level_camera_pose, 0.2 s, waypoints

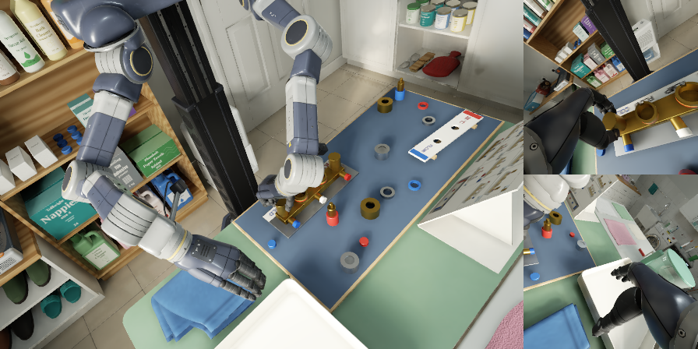R -193 590 299, 0 100 0, 97 0 -24, 96, tips 15 -12 123, 21 106 124, 4 106 125, -13 107 122, -28 104 102. L -102 699 547, 0 100 0, 77 0 -64, 27, tips 12 -26 124, 23 -67 125, 5 -68 125, -10 -43 56, -22 -41 51. Base. Camera 780, -16 71 68, 98 22 0
R452647325500600500597500476096t500500500i500500500m500500500r500500500l500500500 L474675387500600500577500436027t500500500i500500500m500500500r500500500l500500500 B500500500

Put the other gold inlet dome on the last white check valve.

L474675386500600500577500436014t501498500i500501500m500501500r500501500
